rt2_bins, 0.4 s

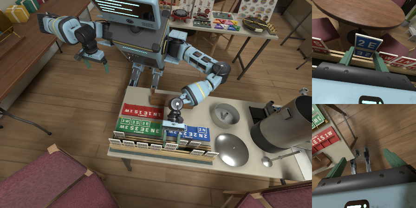R 409 -140 242, 0 0 -100, 0 -100 0, 110. L 670 388 131, 85 17 -50, 20 -98 0, 56. Base. Camera 923 343 833, -55 -12 -83, -30 95 6

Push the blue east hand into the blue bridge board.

0 128 128 128 128 128 128 0 84 132 144 120 163 127 144 128 128 128
